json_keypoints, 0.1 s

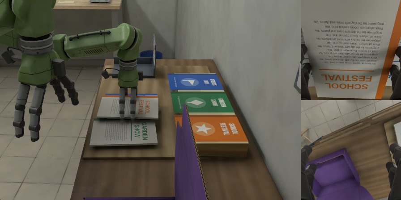R 568 -105 266, 0 0 -100, 0 100 0, 126, tips 18 -74 147, 18 74 147, -18 74 147, -18 -74 147. L 573 311 56, 0 0 -100, -34 94 0, 126, tips 18 80 143, 18 -79 144, -18 -80 143, -18 80 143. Base. Camera 969 -575 644, -29 81 -50, 94 34 2
{"right": {"points": [568.4, -105.1, 386.1, 568.4, -178.3, 266.2, 568.3, -32.2, 266.0], "thumb": [18.4, -73.8, 146.7], "index": [18.4, 73.7, 146.7], "middle": [-18.4, 73.7, 146.7], "ring": [-18.4, -73.7, 146.7]}, "left": {"points": [572.5, 310.9, 175.7, 547.9, 379.6, 55.6, 597.1, 242.0, 55.7], "thumb": [18.4, 80.1, 142.8], "index": [18.4, -79.4, 143.6], "middle": [-18.4, -79.6, 143.3], "ring": [-18.4, 79.8, 143.5]}, "base": [0.0, 0.0, 0.000]}

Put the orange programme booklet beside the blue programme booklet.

{"right": {"points": [568.3, -105.0, 385.9, 568.3, -178.4, 266.1, 568.3, -32.3, 265.7]}, "left": {"points": [557.2, 355.8, 168.5, 530.3, 423.6, 48.5, 583.6, 287.6, 48.6], "thumb": [18.4, 72.8, 145.8], "index": [18.4, -62.8, 149.4], "middle": [-18.4, -62.1, 149.2], "ring": [-18.4, 61.6, 149.7]}, "base": [-0.1, 0.0, 0.000]}
